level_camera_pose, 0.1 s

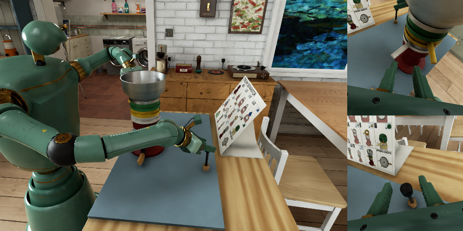R 135 458 650, 75 52 41, 48 1 -88, 52. L -169 344 972, 43 61 -67, -84 1 -54, 30. Base. Camera 593, 0 45 89, 100 -1 0
R534614412575552541548501412052 L458586493543561433416501446030 B500500500

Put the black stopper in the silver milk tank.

R534618413575552541548500412052
